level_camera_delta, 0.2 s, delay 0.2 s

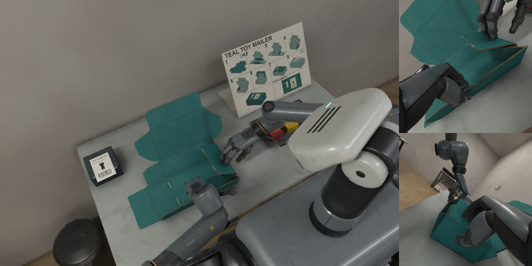R 59 980 620, -42 88 -20, -79 -47 -40, 47, tips 17 15 124, 26 79 125, 6 79 124, -13 40 67. L -64 1012 488, 0 100 0, 44 0 -90, 0, tips 16 -39 124, 24 -53 124, 6 -54 125, -13 -53 120. Base. Camera 1074, -5 79 61, 100 7 0

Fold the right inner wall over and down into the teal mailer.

R511500497500499500499t500500500i500499499m500500500r500501501 L505499492495499498501t504475489i499511495m500509496r500502499 B500500500
